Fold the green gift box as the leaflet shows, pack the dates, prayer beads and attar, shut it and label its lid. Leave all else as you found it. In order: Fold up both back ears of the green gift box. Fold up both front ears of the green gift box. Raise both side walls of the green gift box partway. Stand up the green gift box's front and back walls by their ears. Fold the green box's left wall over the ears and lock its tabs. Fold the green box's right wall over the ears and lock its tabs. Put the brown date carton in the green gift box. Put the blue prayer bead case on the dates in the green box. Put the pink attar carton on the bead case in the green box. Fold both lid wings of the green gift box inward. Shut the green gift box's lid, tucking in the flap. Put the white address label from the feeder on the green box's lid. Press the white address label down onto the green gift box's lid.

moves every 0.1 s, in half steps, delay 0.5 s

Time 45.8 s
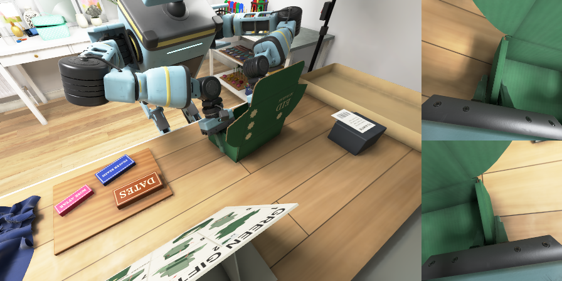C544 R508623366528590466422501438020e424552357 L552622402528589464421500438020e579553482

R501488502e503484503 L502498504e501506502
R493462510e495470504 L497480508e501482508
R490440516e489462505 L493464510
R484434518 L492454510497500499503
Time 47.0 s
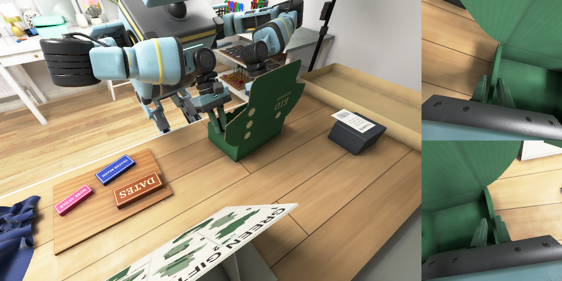C544 R503603371528588462420500440020e420541359 L550610405528589463422499438023e579547485

R447496460512536497500e449504499 L517464514502472523500
R447500460513536499509 L521466512504472523500
R447504460511536500500 L525468513504472524500
R449506459511536500509 L525470513504472524500
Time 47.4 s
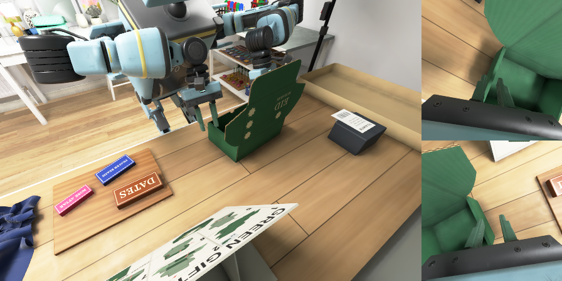C544 R491598364519592465406507467034e409539358 L549600408519594471439488422023e579543488

R448508458513536499500 L528472514504470524500
R450510457512536497509 L527472512504472523500e505494526
R450510457512536497500 L528472514504472523500
R449508459513536499509 L529472511504472523503
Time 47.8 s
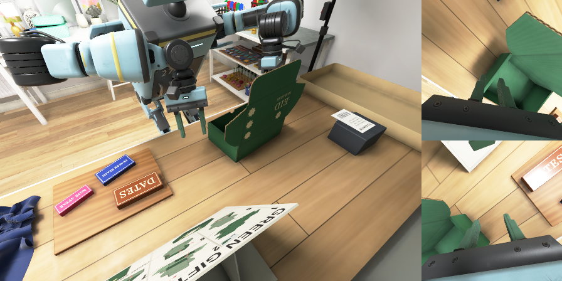C544 R481597357512594468401510492052e400540358 L552593410509597476457482411026e580542492

R451508459511536500500e466508507 L529472511503472525500
R451510459510536498509e467504508 L528472509503472525500
R451508459512534497500 L532472503504472523500
R450508457513534499500 L532474494504470523500
